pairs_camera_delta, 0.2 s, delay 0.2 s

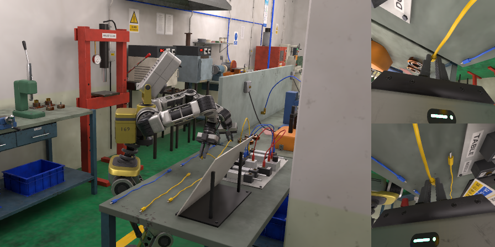R 91 173 1961, -27 93 -25, 86 12 -50, 13. L 284 99 2307, 26 72 65, -95 7 30, 13. Base. Camera 672, 4 -97 -22

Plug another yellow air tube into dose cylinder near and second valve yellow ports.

R: position x=+18 y=-34 z=+2 rotation rx=+10.1 ry=+3.4 rz=-7.0 grip=-13 | L: position x=+3 y=-31 z=-17 rotation rx=-13.2 ry=-9.2 rz=-6.5 grip=-13 | base forward=+0 left=+0 turn_left=+0.0
